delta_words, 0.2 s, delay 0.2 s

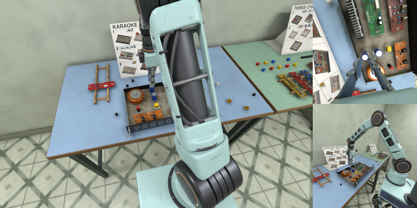R -25 541 545, 1 100 -2, 24 -3 -97, 25. Base. Camera 644, 0 81 59, 100 0 0

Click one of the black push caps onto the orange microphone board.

R left 76 down 19 away 61 tipaway 1 B500500500
